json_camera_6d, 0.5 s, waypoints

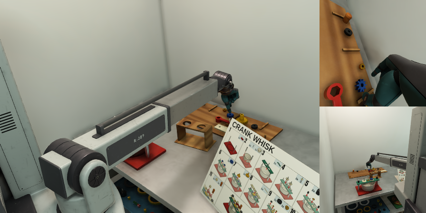R 347 4 1576, 31 86 40, 24 -48 84, 24, tips 15 17 122, 15 77 123, 7 36 87, -9 31 79, -18 32 70. Base. Camera 1701, -11 -88 -47
{"arm": {"position": [0.347, 0.004, 1.576], "rotation": [-0.921, 0.162, 0.354, 0.240, -0.480, 0.844], "gripper": 0.024, "thumb": [0.015, 0.017, 0.122], "index": [0.015, 0.077, 0.123], "middle": [0.007, 0.036, 0.087], "ring": [-0.009, 0.031, 0.079], "little": [-0.018, 0.032, 0.070]}, "base": [0.000, 0.000, 0.000]}

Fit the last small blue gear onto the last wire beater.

{"arm": {"position": [0.352, 0.035, 1.594], "rotation": [-0.921, 0.154, 0.358, 0.249, -0.473, 0.845], "gripper": 0.024, "thumb": [0.015, 0.018, 0.122], "index": [0.015, 0.077, 0.123], "middle": [0.007, 0.036, 0.087], "ring": [-0.009, 0.031, 0.078], "little": [-0.018, 0.032, 0.070]}, "base": [0.000, 0.000, 0.000]}
